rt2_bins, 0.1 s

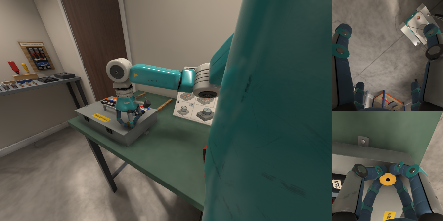R 436 -331 88, 0 0 -100, 59 81 0, 17, tips 0 -11 121, 12 0 122, 0 19 124, -18 0 123. L 492 218 449, 0 0 -100, 0 -100 0, 126, tips 0 73 123, 73 0 123, 0 -73 123, -73 0 123. Base. Head -60 30. Camera 120 -78 367, 43 -75 -50, -87 -50 0

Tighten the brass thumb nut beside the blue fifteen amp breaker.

0 128 128 128 128 128 128 248 128 121 133 138 128 136 128 143 139 114 127 138 128 128 128 128 128 128 0 128 128 128 128 128 128 128 128 128 128 128 128 128 128 128 128 128
